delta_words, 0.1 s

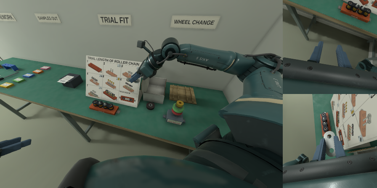R -41 252 394, -68 70 19, 26 -1 96, 22. L -443 363 138, 12 71 70, 99 -1 -16, 36. Base. Head -29 42. Camera 509, 0 67 74, 100 0 0

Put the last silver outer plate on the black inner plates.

R left 53 down 5 near 14 tipaway 0 close 22 L right 0 tipaway 0 B500500500 E500500
